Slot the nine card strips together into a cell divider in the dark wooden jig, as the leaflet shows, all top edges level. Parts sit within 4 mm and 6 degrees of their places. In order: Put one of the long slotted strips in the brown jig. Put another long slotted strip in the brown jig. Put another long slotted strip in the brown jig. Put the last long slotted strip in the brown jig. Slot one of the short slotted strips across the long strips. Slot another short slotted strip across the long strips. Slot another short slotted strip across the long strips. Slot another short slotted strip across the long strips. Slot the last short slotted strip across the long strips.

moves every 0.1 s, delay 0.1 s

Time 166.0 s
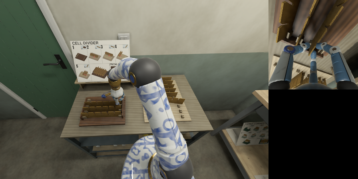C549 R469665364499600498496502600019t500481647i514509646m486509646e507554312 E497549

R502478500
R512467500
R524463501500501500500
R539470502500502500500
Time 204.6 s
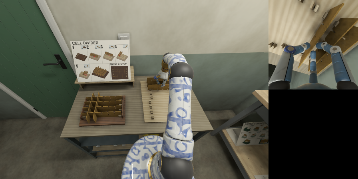C549 R556666409500600500496500600020t500482647i515509647m485509646e546573334 E497549

hold
Rt500506500i495497500m504497500
Rt500506500i495498500m504497500
Rt500506500i495498500m504497500
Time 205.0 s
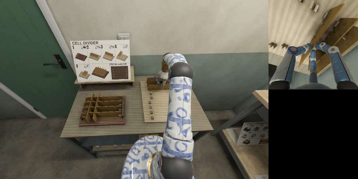C549 R556666409500600500496500600010t500488647i512506647m488507647e546573334 E497549

Rt500500499i500500499m505497500
Rt500502499i498498499m502499499
Rt500515492i484490490m515490490
Rt500527484i471482477m527484477
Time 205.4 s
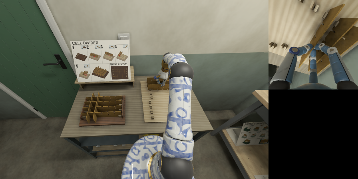C549 R556666409500600500496500600006t500489647i509506647m491506648e546573334 E497549

R500498500t500533475i465478465m534479465
R500489500t500531476i468478467m533479466
R500478500i469478468m532478467
R500464500t500530478
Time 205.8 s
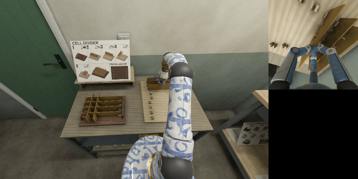C549 R556664409500600500496500600000t500493646i505505645m494505645e546572333 E497549

R499454499
R494451494500499500500
R486453489500496500500
R473465480499491500500
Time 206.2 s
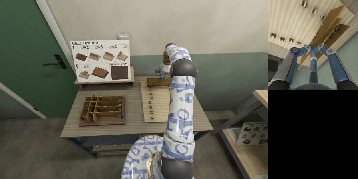C549 R555647408500600501495499600000t500493646i504505645m494505645e545566329 E497549

R462478472499486500500
R456489467499482500500
R454496466499479500500i470477468m531477467
R454499466499477500500
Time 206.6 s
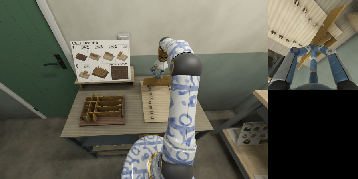C549 R541636398500600501477499597000t500493646i504505645m494505645e540553318 E497549

R454500467499476500500
R452500467499474500500
R452499469499472500500
R451499472499472501500
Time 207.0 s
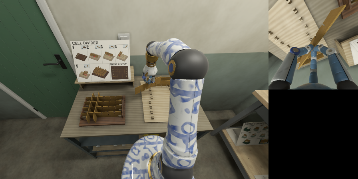C549 R521636383501600501444500583000t500493646i504505645m494505645e534545308 E497549

R450500474499472501500
R449500476499472500500t500530477i471476469m530477468
R447499477499472500500
R446499480499474500500
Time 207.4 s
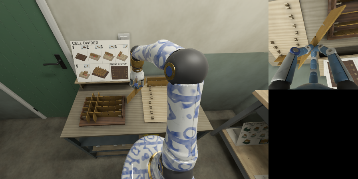C549 R500636372500600500415500553000t500493646i504505645m494505645e529542302 E497549

R446500483500475500500
R445500486500477501500
R444500487500479501500
R444500489500482500500
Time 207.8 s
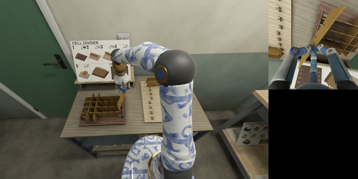C549 R477635364501600500402500519000t500493646i504505645m494505645e523543303 E497549

R444500490500486500500
R444501490500491501500
R448504490500495501500
R460508492t500531477i472476470m529476469
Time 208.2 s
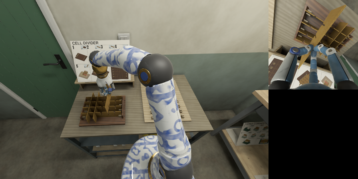C549 R453635359501600500400501497000t500493646i504505645m494505645e512549308 E497549

R472510495
R487507498
R496504499
hold
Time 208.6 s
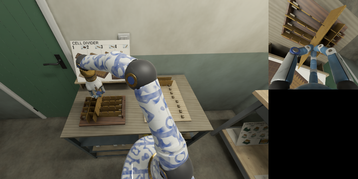C549 R440639357501600500400501495000t500493646i504505645m494505645e504555311 E497549

hold
hold
R502508500500498502500t500531476i473476471
R503517500499496503500
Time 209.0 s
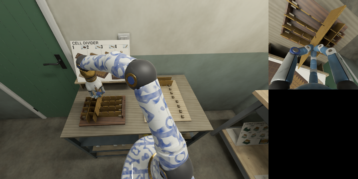C549 R440640357500600500400500495000t500493646i504505645m494505645e504555311 E497549

R503520501
R501518501500499501500
R500516500
R501516499
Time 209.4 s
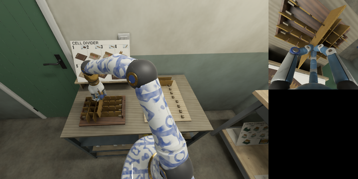C549 R441648357497600499400497492000t500493646i505505645m494505645e505556313 E497549

R500517500
R500519500i474475472m528476470
R500521500
R500521500
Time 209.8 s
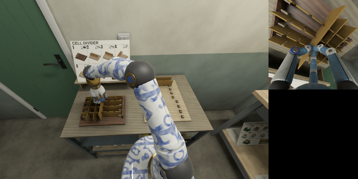C549 R441655357497600499400497492000t500493646i505505645m494505645e504558315 E497549

R500519500
R500517500
R500510500
hold
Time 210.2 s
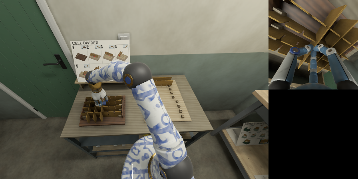C549 R441663357497600499400497492000t500492646i505505645m494505645e502561317 E497549

hold
hold
Rt500518489i485488488m516487487
R501499500t500501500i499500500m501500500
Rt500499500i501500500m499500500
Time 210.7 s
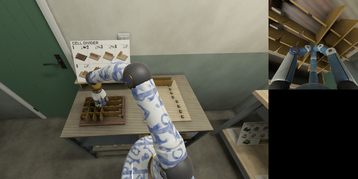C549 R441663357497600500400497492000t500492646i505505645m494505645e502561317 E497549

R500498500t500499500i501500500m499500500
R500498500t500499499i501500499m499500499
R500497500t500498499i502500499m498501499
R500496500t500497499i503501500
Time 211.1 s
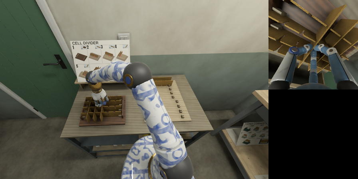C549 R441663357497600499400497492004t500489647i506506646m492506646e502561317 E497549

R500494500i503501500
R500487500
R502478500500501500500i502500500m499500500
R514471500500503500500i502500501m498500501
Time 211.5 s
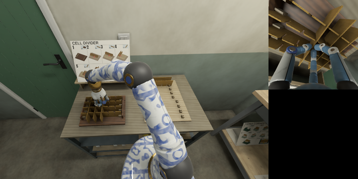C549 R441660357497600500400497492009t500486646i509507645m491507645e503560316 E497549

R527469501500506500500i502500501
R541476502499510500500t500499500i502500501m498500501
R550486502499513499500
R555494502499517499500
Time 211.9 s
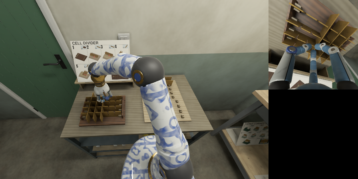C549 R451648357497600500400497501011t500486646i511507646m489507646e511552311 E497549

R556498502499519499500
R556500503499521499500i501500500
R555501505499522499500
R555501508499524499500
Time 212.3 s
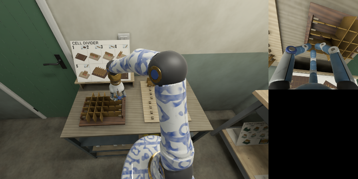C549 R474647359497600500404497527012t500485646i512507646m488507646e521544304 E497549

R554500513499525499500
R552500518499525499500
R551501521499526499500
R549501525500526499500
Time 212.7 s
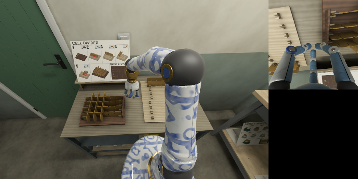C549 R497647364498600500420498560012t500485646i512507646m488507646e528542301 E497549

R547500529500526499500
R545500533500525499500
R542501535500524499500
R539500538500523499500
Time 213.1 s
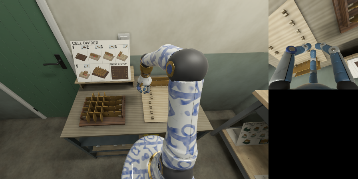C549 R517647376498600499448500585012t500485646i512507646m488507646e533545307 E497549

R537500540501522499500
R536501541501520499500
R535501542501517499500
R535501543501514499500
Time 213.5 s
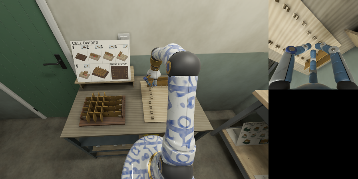C549 R533648393499600499478501597012t500485646i512507646m488507646e536553318 E497549

R534501543501512499500
R534503542501508500500
R532506540
R524511530
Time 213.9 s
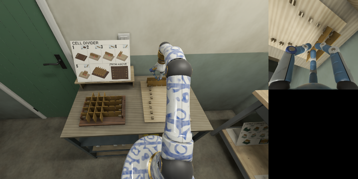C549 R548648411499600499495501600012t500485646i512507646m488507646e542569332 E497549

R515513519501500499500
R507509510
R502505504
hold
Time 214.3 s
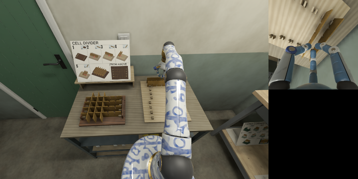C549 R555653420500600499496501600012t500485646i512507646m488507646e546585340 E497549

hold
hold
hold
R500508500t500497500i503502500m496502500
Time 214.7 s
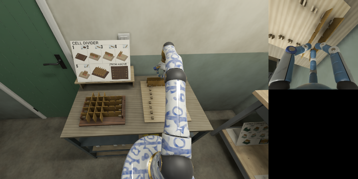C549 R555653421500600500496500600012t500485646i512507646m488507646e545585340 E497549

R500517500
R500523500
R500522500
R500519500
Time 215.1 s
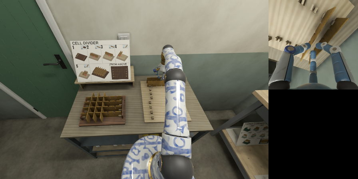C549 R555659421500600500496500600018t500483646i515509646m485509646e545586340 E497549

R500516500
R500509499
R500503500
hold
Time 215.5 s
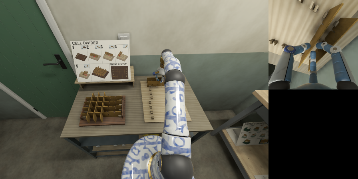C549 R555666420500600500496500600019t500482646i515509646m484509646e546588341 E497549

hold
Rt500502500i498499500m502499500
Rt500504500i496498500m503498500
hold
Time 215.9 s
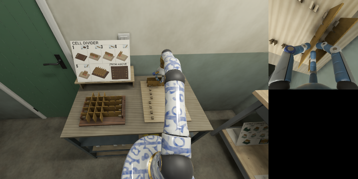C549 R555666421500600500496500600018t500483646i515509646m485509646e546588341 E497549

Rt500504500i496498500m504498500
Rt500504500i496497500m504498500
Rt500504500i496497500
Rt500504500i496497500m504498500
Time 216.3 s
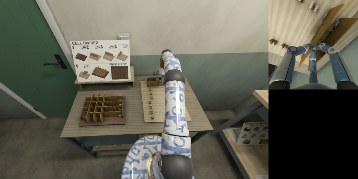C549 R555666421500600500496500600008t500488646i510506647m489506646e546588341 E497549

Rt500499500i499500500m504498500
Rm504497500
Rm505497500
Rt500501499i499499499m503498499
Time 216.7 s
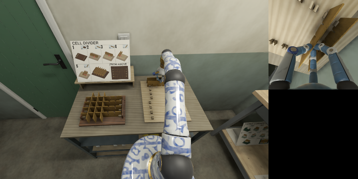C549 R555666421500600500496500600005t500487647i509506647m492505647e546588341 E497549

Rt500513494i485490490m514491490
Rt500524486i472483477m526484476
Rt500531478i465480465m534480464
R500498499t500529479m533480466
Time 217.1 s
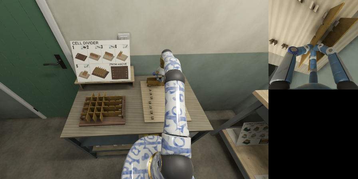C549 R555666421500600500496500600000t500490646i506503645m495503645e546588341 E497549

R500490499i467481467
R500479500
R500465500
R500455499
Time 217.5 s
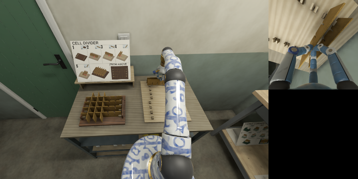C549 R555660420500600500496500600000t500491645i506504645m496504645e545587341 E497549

R496451495500498500500
R489454490500496500500
R477464480500491500500
R466477471499486500500
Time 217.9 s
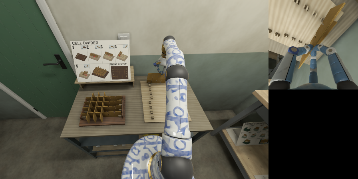C549 R552640418500600501492499600000t500491645i506504645m496504645e544579337 E497549

R460488465499483500500
R458494464499480500500
R457498463499477500500
R458499464499475500500
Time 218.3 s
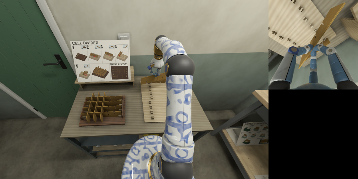C549 R535636403500600501466500594000t500491645i506504645m496504645e538559324 E497549

R458499464499473501500
R458499464499473501500
R458500465499472500500
R457500466499472500500
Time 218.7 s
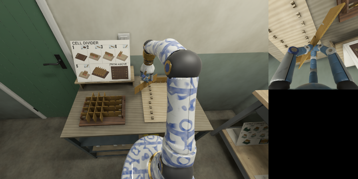C549 R517636387500600501432499573000t500491645i506504645m496504645e533548312 E497549

R456499467499472500500
R456499467499472500500
R455500468499474500500
R453500470499475500500
